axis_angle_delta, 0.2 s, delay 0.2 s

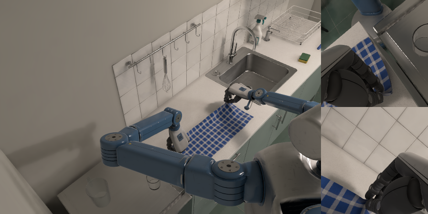R 990 53 74, 32 30 -90, 66 61 44, 0, tips 21 56 177, 31 74 179, 6 71 178, -17 69 173, -39 73 155. L 598 450 72, 32 32 -89, 64 62 46, 0, tips 20 -56 177, 31 -74 179, 5 -71 178, -18 -70 172, -39 -73 155. Camera -367 419 1425, 70 5 -72, 1 -100 -6

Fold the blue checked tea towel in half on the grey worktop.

right position: 2.2 1.8 -3.7; rotation: 0.61 -0.75 -0.27 1.8; gripper: 0.0; thumb: 0.2 1.8 -0.6; index: -0.2 -1.1 -0.4; middle: 0.0 -0.5 -0.2; ring: 0.0 0.1 0.0; little: 0.0 0.0 0.0
left position: 2.1 1.9 -3.3; rotation: 0.36 -0.93 -0.07 1.2; thumb: 0.3 -1.9 -0.6; index: -0.1 1.0 -0.4; middle: 0.1 0.4 -0.2; ring: 0.0 0.0 0.0
